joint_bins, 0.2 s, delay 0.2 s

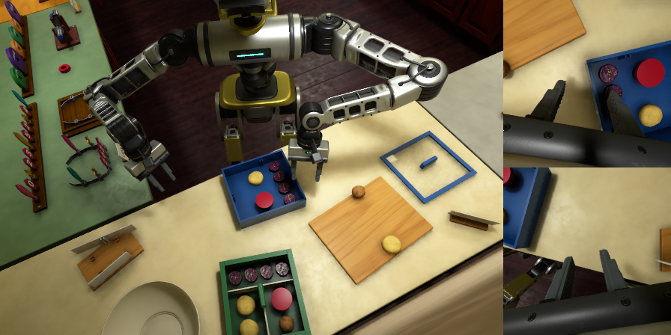R joints 24 65 -16 123 -101 90 -10, 389 -276 158, 22 26 -94, 77 -64 0, 36. L joints 91 49 -105 133 -119 75 82, 368 143 111, 32 -5 -95, -14 -99 1, 60. Torso joints 417. Base. Camera 854 44 940, -54 -7 -84, 1 100 -9

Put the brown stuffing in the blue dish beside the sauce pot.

128 128 128 128 128 128 128 84 128 161 128 123 133 117 94 140 128 128 128 128
